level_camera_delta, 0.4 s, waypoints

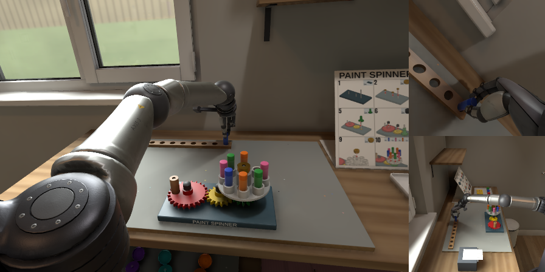R 54 370 794, 0 100 -1, 25 1 97, 12, tips 13 27 105, 20 52 105, 6 50 105, -8 34 51. Base. Camera 435, -3 43 90, 100 6 0

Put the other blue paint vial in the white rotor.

R506459486500500500488t501506499i499497499m500497499r500501499
